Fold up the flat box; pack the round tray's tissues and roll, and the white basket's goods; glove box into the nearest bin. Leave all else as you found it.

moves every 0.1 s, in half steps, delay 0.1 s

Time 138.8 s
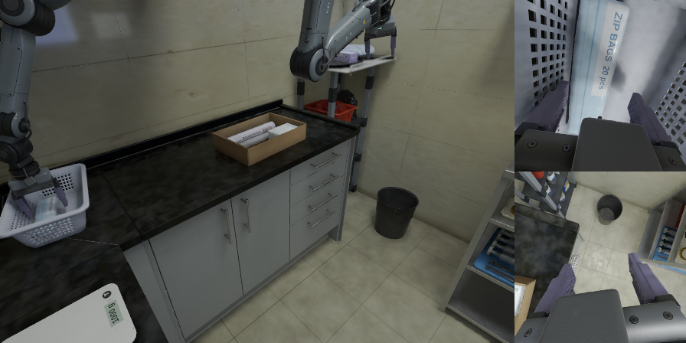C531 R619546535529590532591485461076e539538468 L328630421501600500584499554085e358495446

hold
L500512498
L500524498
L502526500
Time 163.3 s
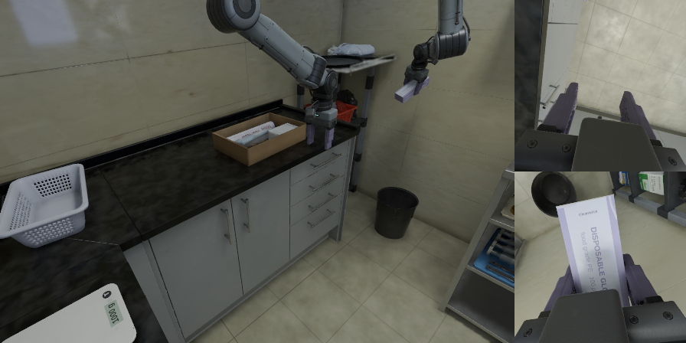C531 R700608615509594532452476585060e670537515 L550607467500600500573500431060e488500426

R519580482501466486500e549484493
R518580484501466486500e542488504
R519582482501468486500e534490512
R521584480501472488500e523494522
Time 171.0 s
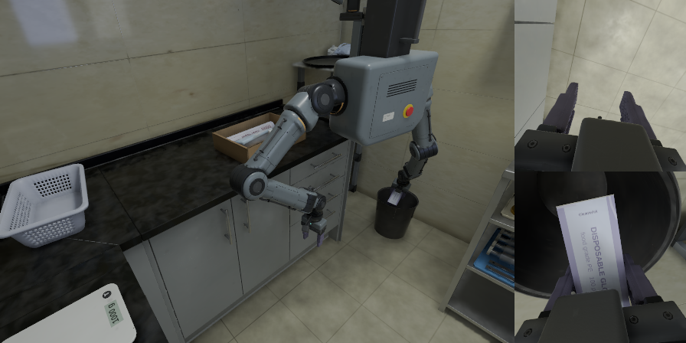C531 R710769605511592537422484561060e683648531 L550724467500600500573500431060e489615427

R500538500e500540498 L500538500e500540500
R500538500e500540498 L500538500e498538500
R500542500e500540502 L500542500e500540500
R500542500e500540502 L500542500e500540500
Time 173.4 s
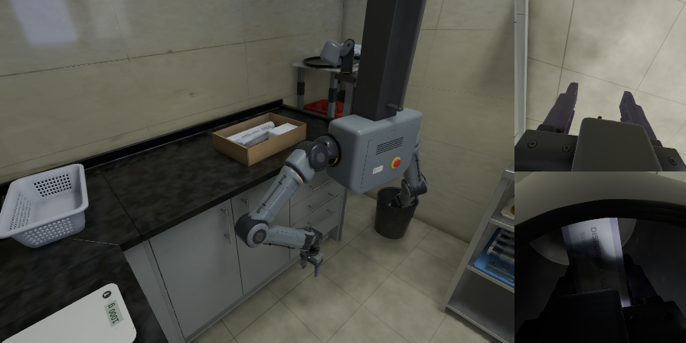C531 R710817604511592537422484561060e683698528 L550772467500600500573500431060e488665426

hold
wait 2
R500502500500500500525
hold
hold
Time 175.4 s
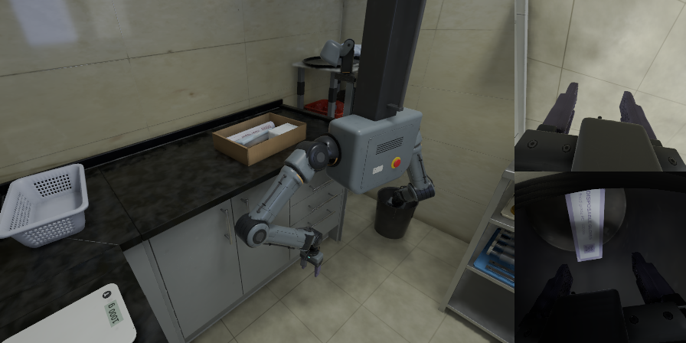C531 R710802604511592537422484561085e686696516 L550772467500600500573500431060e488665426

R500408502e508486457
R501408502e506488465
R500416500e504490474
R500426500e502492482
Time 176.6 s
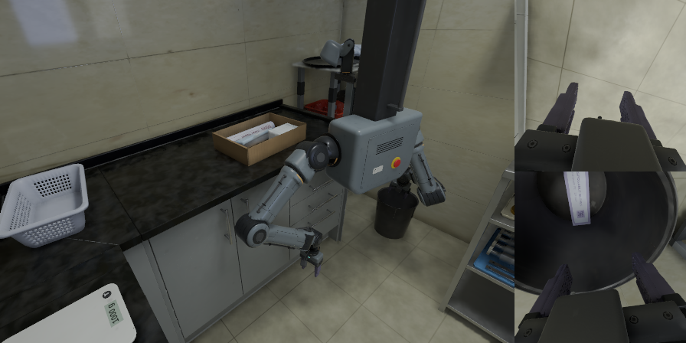C531 R710767605511592537422484561085e688692502 L550772467500600500573500431060e488665426

hold
hold
hold
hold
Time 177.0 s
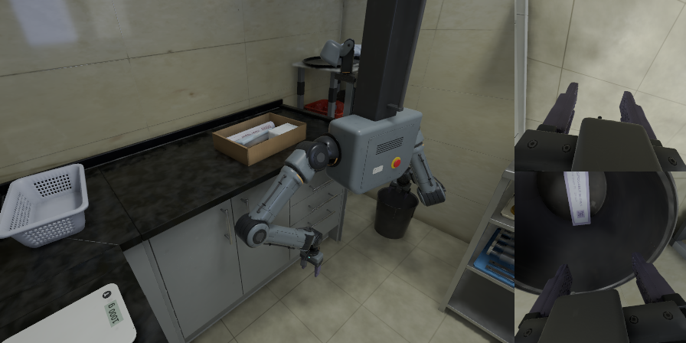C531 R710767605511592537422484561085e688692502 L550772467500600500573500431060e488665426

done
